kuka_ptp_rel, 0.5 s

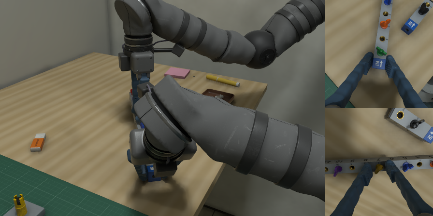R joints 45 -2 -8 70 119 155 -66, 632 -177 845, 0 1 -100, -15 99 1, 29. L joints 45 13 -35 68 95 -101 -29, 624 24 820, 2 -58 -81, -100 -4 0, 24. Camera 686 507 1207, -14 -88 -46, -99 15 1

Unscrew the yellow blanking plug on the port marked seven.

R: PTP_REL {A1 -0.17, A2 -7.51, A3 11.46, A4 0.49, A5 -12.76, A6 -2.27, A7 53.27}
L: GRIP(0.0)
